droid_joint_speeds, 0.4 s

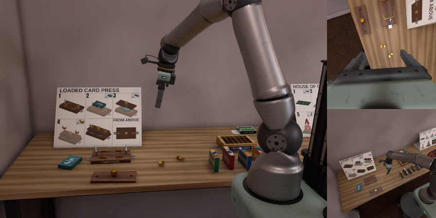R joints 35 16 -27 104 19 57 -62, 329 -403 1045, 19 -3 -98, -16 -99 0, 110. Torso joints 494. Base. Camera 450 680 1334, -12 -95 -28, -99 12 1

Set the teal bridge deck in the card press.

[-0.15, 0.38, 0.20, -0.21, 0.33, -0.40, 0.32, 0.00, 0.000, 0.000, 0.000, 0.000]
